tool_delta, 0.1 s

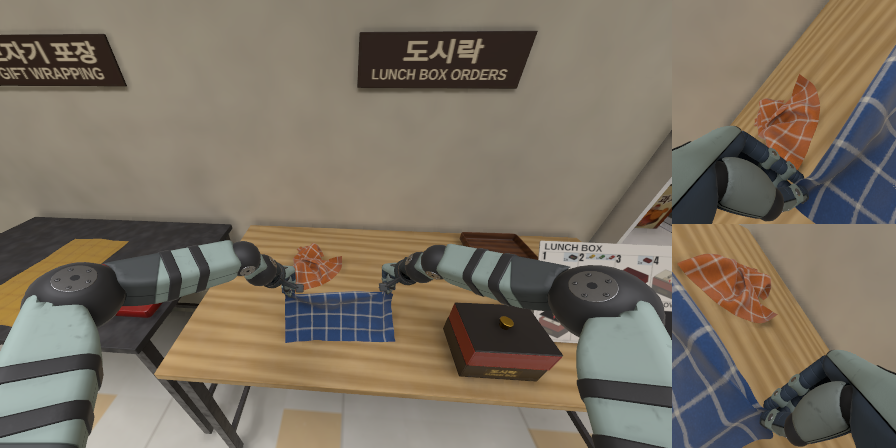R 151 560 491, -6 100 0, -21 -1 98, 0, tips 12 29 105, 17 40 105, 3 39 105, -11 38 103. L -133 561 481, 5 100 -2, -14 -1 -99, 0, tips 13 -30 105, 18 -42 105, 3 -40 105, -10 -39 103. Base. Camera 695, 0 56 83, 100 0 0

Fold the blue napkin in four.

R500514470500500501500t502516494i499491496m500497499r500500500 L498483471500500502500t502484494i499508497m501505498r500500500 B500500500
